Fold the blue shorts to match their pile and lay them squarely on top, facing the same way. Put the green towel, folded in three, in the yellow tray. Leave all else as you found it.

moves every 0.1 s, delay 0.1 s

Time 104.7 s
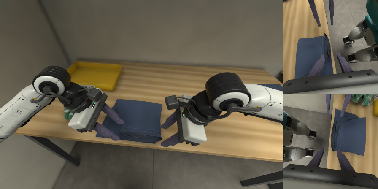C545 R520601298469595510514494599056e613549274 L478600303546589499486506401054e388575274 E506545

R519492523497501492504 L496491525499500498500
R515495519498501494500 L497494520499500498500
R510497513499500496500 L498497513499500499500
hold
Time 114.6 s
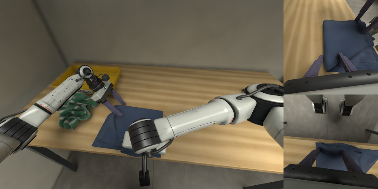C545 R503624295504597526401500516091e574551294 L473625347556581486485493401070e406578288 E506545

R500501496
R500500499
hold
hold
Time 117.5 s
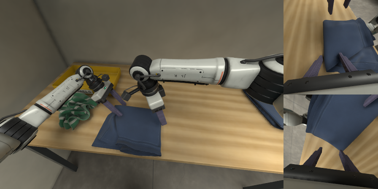C545 R522607324533594502479505598074e568533297 L473625347556581486485493401070e406578288 E506545

R504511523500516496500e477510501
R503513522500515496500
R502511518500512497500
R502508512500509498500
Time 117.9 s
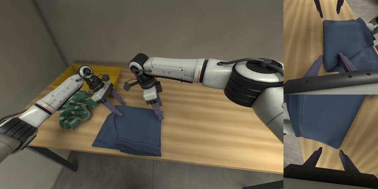C545 R524612335539592490507507599074e557537297 L473625347556581486485493401070e406578288 E506545

R502505506
R501502502501501499500
hold
hold
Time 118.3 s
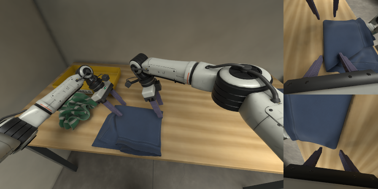C545 R524614338540591487516507598074e552539297 L473625347556581486485493401070e406578288 E506545

R499505501
R498510501
R497513500
R497512500
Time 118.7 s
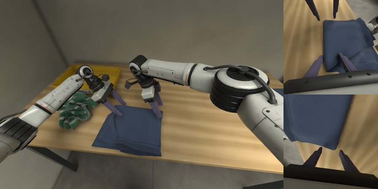C545 R524616338540591487516507598074e551540297 L473625347556581486485493401070e406578288 E506545

R498512500
R498512500500499500500
R499507500
hold
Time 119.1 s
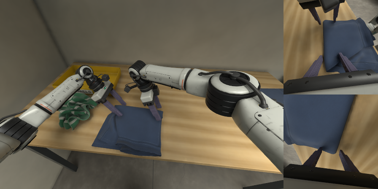C545 R523621338540591487516507598074e549543296 L473625347556581486485493401070e406578288 E506545

R500500500
hold
hold
R500502500
R500503500
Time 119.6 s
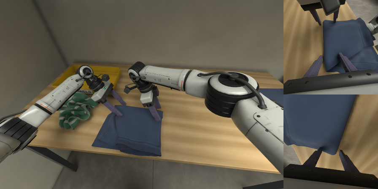C545 R523622338540591487515507599074e549544296 L473625347556581486485493401070e406578288 E506545

R500504500
R500503500
R500503500
R500503500
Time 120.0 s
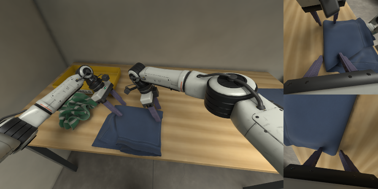C545 R523623338540591487515507599074e549544296 L473625347556581486485493401070e406578288 E506545

R500503500
R500503501500501501500
R500504500
R501504500
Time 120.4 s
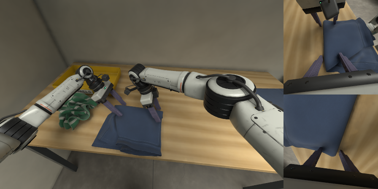C545 R523625338539591487516507598074e549545296 L473625347556581486485493401070e406578288 E506545

R500504500
R500504500
R500500500 L500500500
hold
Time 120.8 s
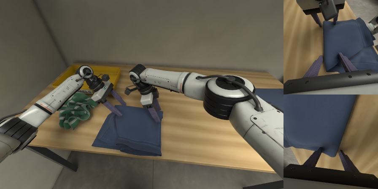C545 R523625338539591487516507598074e549546296 L473625347556581486485493401070e406578288 E506545

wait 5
L501502500
R501502500
L501502500
R501502500500500500491 L501503499500500500495
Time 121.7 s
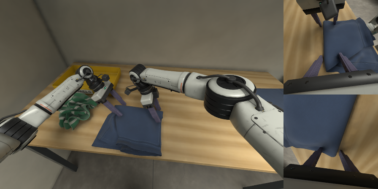C545 R523625338539591487516507598073e549545296 L473625347556581486485493401070e406578288 E506545

R500502498 L501503498
R500502496500500500484 L501502496499500500487
R500501496 L500502495
R499501496500500500485 L500502495499500500480
R500502497 L499502496
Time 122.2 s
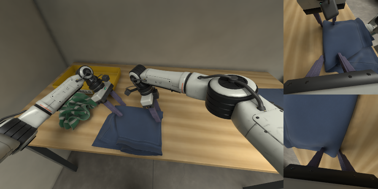C545 R523625336539591486516508598058e550545296 L474625345556581485485492402057e405578288 E506545

R500502497499500500490 L499503496500500500490
R499502495499499500490 L499503495499500500490
R499502496499500500490 L499503496499500501492
R500502496 L499504496
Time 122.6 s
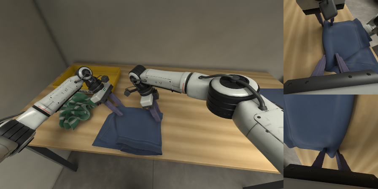C545 R522625335539591486516509598041e551545296 L473625344557581484485491402040e404578287 E506545

R500502496499500500493 L498504496500500501490
R500502495 L498503495499500500500
R500503495499500500490 L498504496499500500490
R500502495500500500490 L498504495499500501490
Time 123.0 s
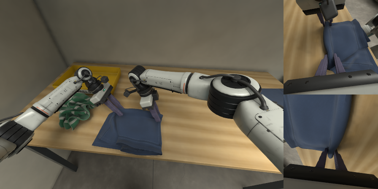C545 R522625333539591485516510598027e552545296 L473624342557581483484490402025e403579286 E506545

R500503495500500500490 L498505496500500501491
R500502497499500500490 L498505497500500501491
R500503498499500500492 L497504498500500501493
R500504499499500500493 L497504499499500502493
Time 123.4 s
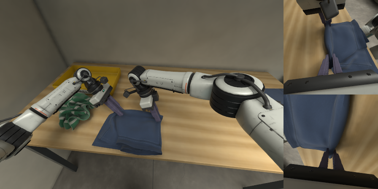C545 R522624332538591485516509598015e553545297 L473624341557580483484491402014e402579285 E506545

R500504499499500500494 L497504499499500502494
R500504499499500500494 L497504499500500501494
R500504499500500500494 L497504499500500501494
hold
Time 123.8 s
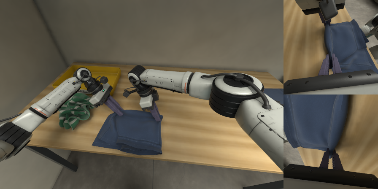C545 R522624332539591484516510598012e552545297 L473624340557581483485491402012e402579285 E506545

hold
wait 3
R500504499
R500499498500500500500 L497499499500500501500
R500493498502500499500 L497493499501500501500
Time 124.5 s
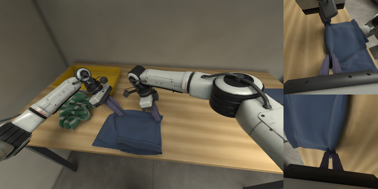C545 R522624332539591485516510598012e553544297 L473624340557581483484491402012e402579285 E506545

R500486498503500499500 L498484499503500501500
R501479498504499499500 L498477498505500501500
R500475497504499499500 L499475497505500501500
R500475496504500499500 L499475496504500500500
